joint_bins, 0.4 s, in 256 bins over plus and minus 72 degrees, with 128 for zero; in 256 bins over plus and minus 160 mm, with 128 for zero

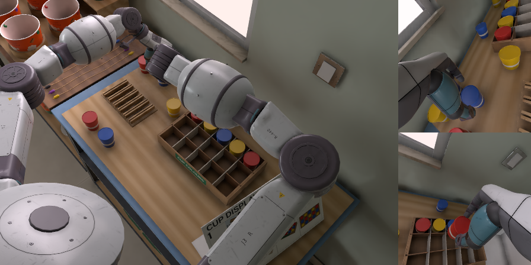R joints 147 20 -100 100 80 -104 119, 741 18 280, 0 0 -100, 72 -69 0, 31, tips 21 21 154, 22 91 155, 9 55 81. L joints 122 42 -90 57 120 -64 -56, 940 309 103, 1 0 -100, -45 89 0, 48, tips 21 -11 153, 22 -104 155, 9 -54 93. Torso joints 333. Camera 112 -285 1169, 49 24 -84, 48 -88 2

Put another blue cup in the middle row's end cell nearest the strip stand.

123 120 115 123 133 131 154 35 129 128 128 128 128 128 128 128 128 128 128 128 128 128 128 128 103 128 128 128 128 128 128 128 128 128 129
